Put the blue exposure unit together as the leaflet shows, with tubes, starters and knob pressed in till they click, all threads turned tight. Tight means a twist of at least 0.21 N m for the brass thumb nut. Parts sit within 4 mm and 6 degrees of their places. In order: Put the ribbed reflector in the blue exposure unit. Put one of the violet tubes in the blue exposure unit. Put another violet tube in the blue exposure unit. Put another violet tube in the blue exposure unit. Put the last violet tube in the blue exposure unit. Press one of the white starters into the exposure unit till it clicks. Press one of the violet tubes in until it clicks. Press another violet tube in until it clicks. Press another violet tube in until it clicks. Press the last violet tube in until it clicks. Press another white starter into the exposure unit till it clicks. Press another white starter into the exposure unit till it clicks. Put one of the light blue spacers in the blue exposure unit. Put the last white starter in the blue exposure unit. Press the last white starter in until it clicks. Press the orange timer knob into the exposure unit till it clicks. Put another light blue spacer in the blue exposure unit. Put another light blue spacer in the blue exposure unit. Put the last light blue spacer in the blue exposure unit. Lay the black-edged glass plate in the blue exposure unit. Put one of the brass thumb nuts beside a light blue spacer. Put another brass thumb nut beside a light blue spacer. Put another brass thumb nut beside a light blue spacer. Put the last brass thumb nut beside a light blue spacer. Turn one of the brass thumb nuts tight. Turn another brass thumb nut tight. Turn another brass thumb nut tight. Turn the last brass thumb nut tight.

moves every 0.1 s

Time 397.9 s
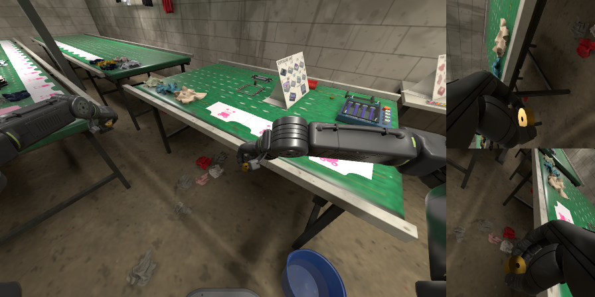C542 R517591332500600499449501586020t512523605i520555605m505556605r491536547l482535543e604548294 L372591392449581529450500413012t513479604i513445605m505462553r491464547l482465543e390547286 E500542

B453472547
B449469550
B446467554
B443466557
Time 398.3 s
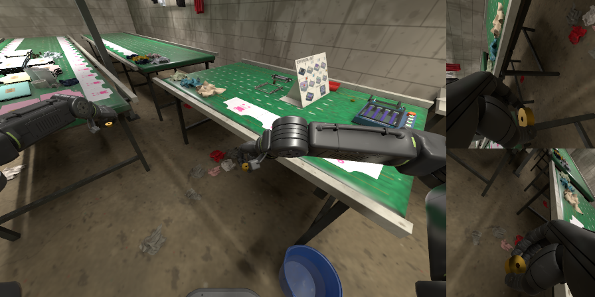C542 R517591332500600499449501586020t512523605i520555605m505556605r491536547l482535543e604548293 L372591393449581529450500413012t513479604i513445605m505462553r491464547l482465543e391547281 E500542

B441465558
B440463559
B439462561
B439462562
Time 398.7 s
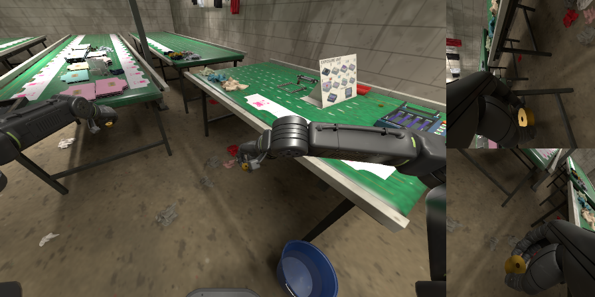C542 R517591332500600499449501586020t512523605i520555605m505556605r491536547l482535543e604548294 L372591393449581529450500413012t513479604i513445605m505462553r491464547l482465543e391547287 E500542

B439463561
B439463560
B440464559
B442465558
